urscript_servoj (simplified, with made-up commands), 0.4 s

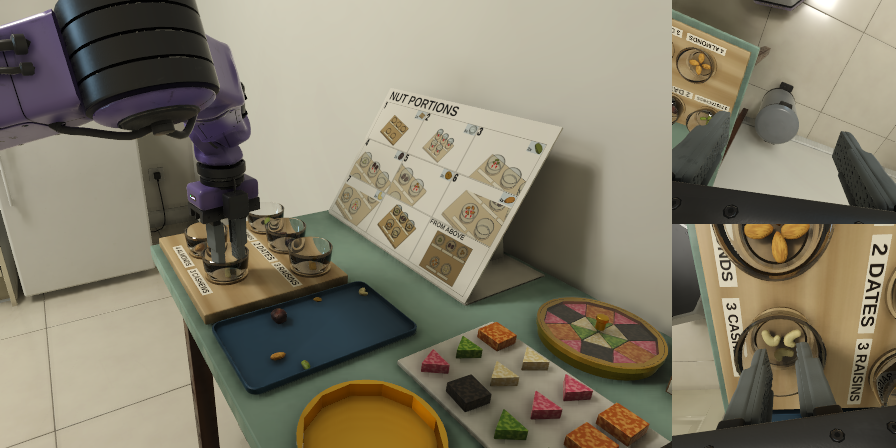R joints 116 43 55 108 79 81 -53, 480 -181 57, 1 0 -100, 100 -5 1, 24. L joints 154 14 38 88 3 -95 65, 492 109 303, 0 0 -100, 0 100 0, 94. Torso joints 683. Base. Camera 138 -781 413, 63 66 -41, 73 -68 3
right: servoj([2.0178, 0.7586, 0.9546, 1.8918, 1.3867, 1.4139, -0.9326])
right: rq_move(189)
left: servoj([2.6943, 0.2357, 0.6549, 1.5326, 0.0486, -1.6628, 1.1364])
left: rq_move(0)
set_torso([0.683])
set_base([0.000, 0.000, 0.0000])

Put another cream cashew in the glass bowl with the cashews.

right: servoj([2.1283, 0.5828, 1.0452, 1.6371, 1.5335, 1.6351, -1.2515])
left: servoj([2.6914, 0.2367, 0.6537, 1.5302, 0.0478, -1.6630, 1.1341])
set_base([0.000, 0.000, -0.0005])
